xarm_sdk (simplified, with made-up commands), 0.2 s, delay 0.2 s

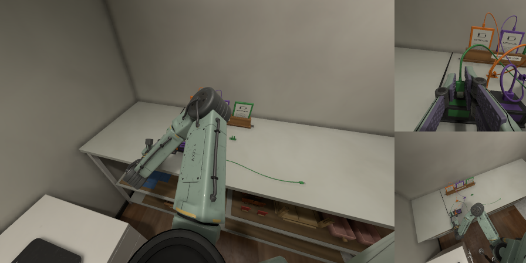R 752 -45 71, 82 -57 -12, -56 -82 10, 15. Base. Head -20 41. Camera 235 -29 544, 71 -26 -66, -34 -94 0
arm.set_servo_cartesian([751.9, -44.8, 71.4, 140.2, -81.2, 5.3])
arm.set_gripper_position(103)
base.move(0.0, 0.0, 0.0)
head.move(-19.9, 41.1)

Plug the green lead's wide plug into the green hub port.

arm.set_servo_cartesian([754.3, -43.8, 68.3, 141.8, -82.9, 3.7])
arm.set_gripper_position(0)
base.move(0.0, -0.1, 0.0)
